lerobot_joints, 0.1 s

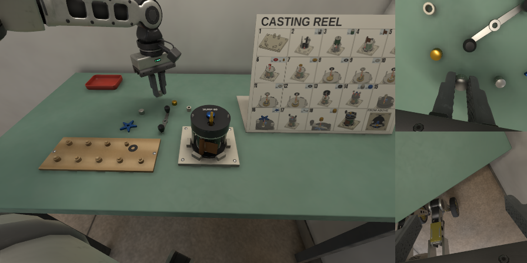R joints 130 64 -103 95 -71 112 -148, 400 -357 1075, 0 0 -100, 0 -100 0, 110. L joints 117 47 -124 82 110 -80 87, 506 318 913, -1 0 -100, -87 50 1, 16. Torso joints 328. Base. Head 22 45. Camera 115 30 1203, 65 26 -71, 37 -93 0
{"right_j1.pos": 129.7, "right_j2.pos": 64.4, "right_j3.pos": -102.7, "right_j4.pos": 94.8, "right_j5.pos": -70.7, "right_j6.pos": 111.5, "right_j7.pos": -147.8, "right_grip.pos": 100, "left_j1.pos": 116.7, "left_j2.pos": 47.4, "left_j3.pos": -124.3, "left_j4.pos": 81.5, "left_j5.pos": 110.2, "left_j6.pos": -79.9, "left_j7.pos": 87.2, "left_grip.pos": 15, "t1.pos": 328.2, "forward.pos": 0.0, "left.pos": 0.0, "turn_left.pos": 0.0, "pan.pos": 21.7, "tilt.pos": 45.3}

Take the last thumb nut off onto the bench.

{"right_j1.pos": 129.6, "right_j2.pos": 64.5, "right_j3.pos": -102.8, "right_j4.pos": 94.9, "right_j5.pos": -70.7, "right_j6.pos": 111.5, "right_j7.pos": -147.8, "right_grip.pos": 100, "left_j1.pos": 111.3, "left_j2.pos": 48.0, "left_j3.pos": -122.9, "left_j4.pos": 79.8, "left_j5.pos": 107.3, "left_j6.pos": -76.6, "left_j7.pos": 81.6, "left_grip.pos": 0, "t1.pos": 328.9, "forward.pos": -0.2, "left.pos": 0.0, "turn_left.pos": 0.0, "pan.pos": 21.7, "tilt.pos": 45.3}
